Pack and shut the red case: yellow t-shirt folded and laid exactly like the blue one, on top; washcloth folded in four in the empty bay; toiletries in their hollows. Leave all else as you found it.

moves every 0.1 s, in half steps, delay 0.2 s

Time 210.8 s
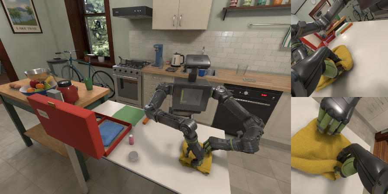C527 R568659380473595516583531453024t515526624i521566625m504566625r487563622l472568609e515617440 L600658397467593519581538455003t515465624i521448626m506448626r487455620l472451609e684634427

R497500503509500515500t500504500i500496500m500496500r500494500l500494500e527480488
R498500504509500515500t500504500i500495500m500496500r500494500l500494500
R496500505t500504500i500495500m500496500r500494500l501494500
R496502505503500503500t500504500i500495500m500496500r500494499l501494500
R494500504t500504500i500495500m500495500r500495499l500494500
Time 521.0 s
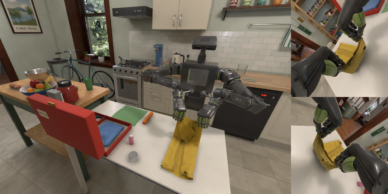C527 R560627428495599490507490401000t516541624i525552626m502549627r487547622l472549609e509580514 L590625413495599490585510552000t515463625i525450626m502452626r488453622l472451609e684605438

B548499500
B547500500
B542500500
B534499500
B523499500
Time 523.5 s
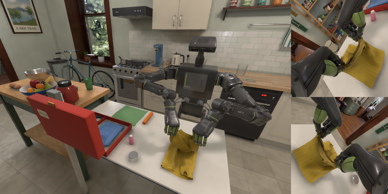C527 R543629396500600499506499400000t516541624i525552626m502549627r487547622l472549609e495580483 L573627382500600499585501553000t515463625i525450626m502452626r488453622l472451609e665604408

R486516481514500493500 L489516480512500492500
R484522471509500495500 L484524471510500493500
R481528468508500497500 L483528469507500494500
R481530468508500497500 L483530469506500496500
R484530471506500496500 L486532472506500496500
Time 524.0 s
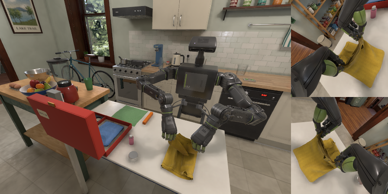C527 R540633392507599514507513401000t516541624i525552626m502549627r487547622l472549609e500582478 L570632377507599514584486552000t515463625i525450626m503452626r488453622l472451609e656602407

R487532475506500496500 L487532475506500496500t503474489i495515493m502508495
R488534477506500496500 L487534479506500496500t504470486i494517492m502509494
R489536480506500496500 L488536482506500496500t504474489i497516493m502508495
R490538483506500496500 L492538483506500496500t506471487i500520492m503510495
R491538485506500496500t502525489i495484493 L493540486506500496500
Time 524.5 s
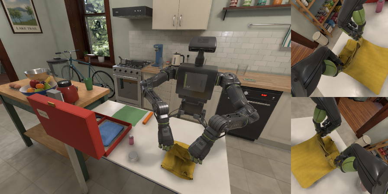C527 R536643384511597521508520402000t516541624i525552626m502549627r487547622l472549609e507587471 L566641369511597521584479550000t512462624i519448626m502451626r488453622l472451609e646602408

R494540489508500497500t502523491i495485494 L496542489506500496500t504477491i497515494m503508496
R495538491507500499500 L496538494506500496500
R499524497 L498522499
hold
hold
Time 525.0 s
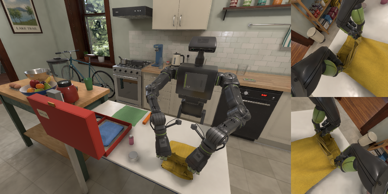C527 R534654380514595528509527404000t515541625i524552626m502550627r487547622l472549609e518592465 L564653365515595528583473549000t511463624i517449626m503451627r488453622l472451609e637603410

hold
hold
hold
R500496504
L499496502
hold
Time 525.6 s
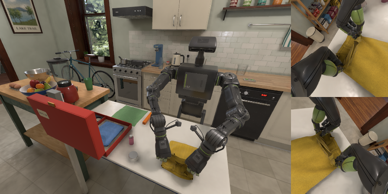C527 R533655380514595528509527404000t514541625i523552626m502550627r487547622l472549609e518593464 L564653365515595528583473549000t511463625i517449626m504451627r488453622l472451609e636603410

R500496504
hold
hold
hold
R498500499501500498500 L500500500502500501500
R496504494 L497504497503500499500
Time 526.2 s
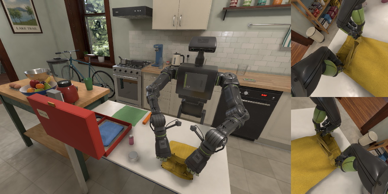C527 R533655380514595528509527404000t514541625i523552626m502550627r487547622l472549609e518593465 L564653365515595528583473549000t511463625i517449626m504451627r488453622l472451609e636603410

R497506492503500499500 L495506491
R496506494 L495506491501500498500
R496506494 L497504492
R496506494500500500500 L496504494500500500500
hold
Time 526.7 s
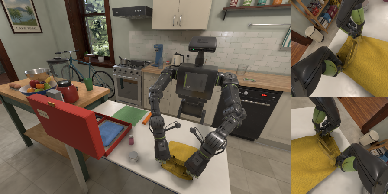C527 R533656378515594530509529405000t514541625i523552626m502550627r487547622l472549609e524593462 L563655363515594529583472548000t511463625i517449626m504451627r488453622l472451609e631601411

L499498502500500500500
hold
hold
hold
hold
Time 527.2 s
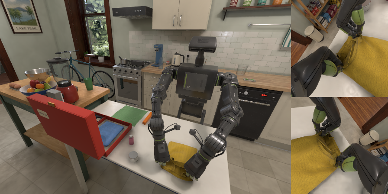C527 R532657377515594530509529405000t514541625i523552626m502550627r487547622l472549609e529592459 L562656361516594530583471548000t511463625i517449626m504451627r488453622l472451609e628600412

R501496507 L504498506
R502496510
hold
hold
hold
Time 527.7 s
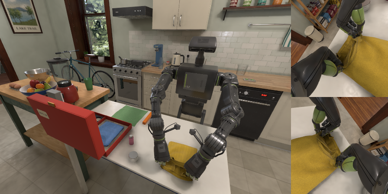C527 R532657377515594530509529405000t514541625i523552626m502550627r487547622l472549609e527593460 L562656362516594530583471548000t511463625i517449626m504451627r488453622l472451609e628600411

R502496505494500504500t503519492i497487495m502493496r500502500l500502500 L503496503494500504500t506479492i502514495m501507496r500498500l500499500
R504496506486500507500t502506497i498500500m502503498r500508500l499509501 L502496505485500509500t505491497i503503499m500497498r499492500l500494500
R501498507481500509500t501491499i499512500m501512499r499521502l500516501e444500528 L502498505483500510500t504505499i502488500m500486499r499482500l499485501
R503498503481500509500t501485500i499514500m501513500r500514500l500519500 L498496504483500510500t504510500i502484501m500483499r500485500l499482501
R501496503483500508500t501483501i498517499m501514499r501508499l501512499 L497496503481500509500t503512500i501487498m500484499r501491499l500489500
